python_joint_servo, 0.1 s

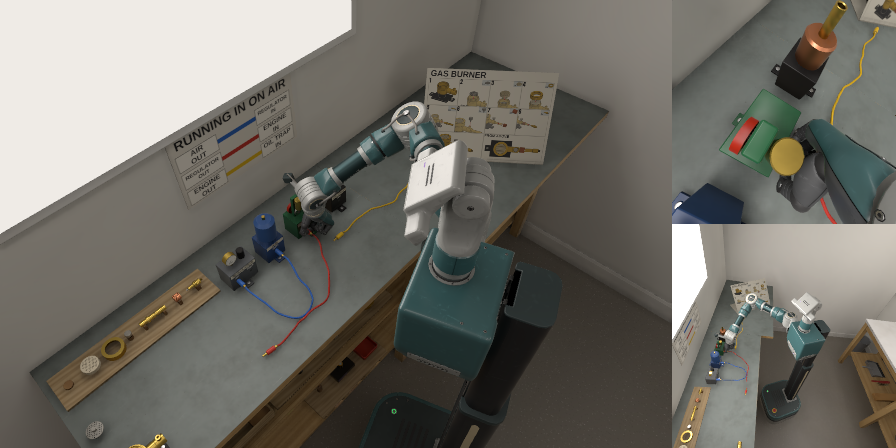R joints 88 58 -117 101 -109 69 -16, 507 -287 27, 30 36 -89, -29 -85 -44, 0, tips 14 36 106, 18 57 109, 7 45 62, -10 43 56, -22 42 51. Torso joints 761. Base. Camera 8 547 1227, 28 -58 -77, -91 -40 -3
arm.servo_j([1.540, 1.013, -2.048, 1.762, -1.911, 1.211, -0.278])
arm.gripper.move(0.000)
arm.move_thumb(0.014, 0.036, 0.106)
arm.move_index(0.018, 0.057, 0.109)
arm.move_middle(0.007, 0.045, 0.062)
arm.move_ring(-0.010, 0.043, 0.056)
arm.move_little(-0.022, 0.042, 0.051)
torso.move(0.761)
base.move(0.000, 0.000, 0.000)

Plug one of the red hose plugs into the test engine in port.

arm.servo_j([1.541, 0.996, -2.039, 1.732, -1.905, 1.214, -0.274])
arm.move_thumb(0.020, 0.056, 0.092)
arm.move_index(0.024, 0.034, 0.092)
arm.move_middle(0.007, 0.045, 0.063)
arm.move_little(-0.021, 0.042, 0.051)
base.move(0.000, 0.000, 0.001)
